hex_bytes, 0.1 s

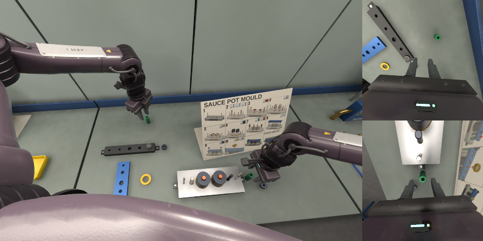R 303 645 190, 0 100 0, -14 0 99, 44. L -172 551 429, 0 100 0, 50 0 87, 28. Base. Camera 1583, 0 81 58, 100 0 0

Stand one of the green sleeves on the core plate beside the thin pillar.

7FF80082580080080098D800800800800800800BF9800800800
